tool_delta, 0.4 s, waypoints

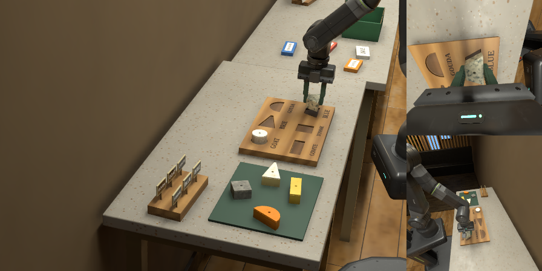R 381 926 1973, 0 100 0, 95 0 -30, 40. Base. Camera 991, 1 48 88, 100 -3 0

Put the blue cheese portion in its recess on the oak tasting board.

R499500506500500500499 B500500500
